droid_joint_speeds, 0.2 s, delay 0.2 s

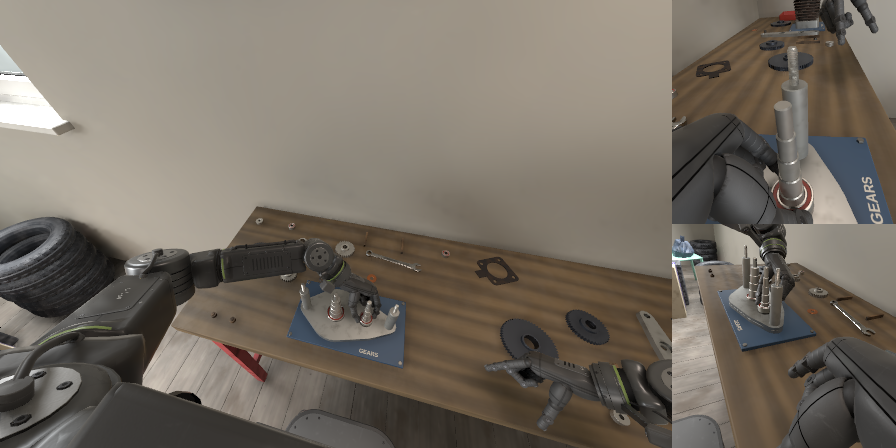R joints 90 97 -125 120 131 -46 -45, 276 -281 908, -41 40 -82, 70 72 0, 60, tips 13 -10 103, 12 89 104, 5 37 62, -8 34 55, -18 33 50. L joints 50 38 -78 101 97 -48 -8, 374 -1 860, -51 -26 -82, -44 90 0, 18, tips 12 -17 105, 12 -58 105, 5 -38 52, -8 -36 47, -18 -35 43. Torso joints 756. Base. Camera 131 18 1428, 67 16 -72, 23 -97 0

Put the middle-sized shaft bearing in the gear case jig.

[0.00, 0.00, 0.00, 0.00, 0.00, 0.00, 0.00, 0.25, 0.000, 0.000, 0.000, 0.000, 0.000, 0.000, 0.000, 0.000, 0.000, 0.000, 0.000, 0.000, 0.000, 0.000, 0.000, 0.00, 0.00, 0.00, 0.00, 0.00, 0.00, 0.00, 0.97, 0.000, 0.000, 0.000, 0.000, -0.005, -0.001, 0.000, 0.000, 0.000, 0.000, 0.000, 0.000, 0.000, 0.000, 0.000, 0.000, 0.000, 0.000, 0.00]
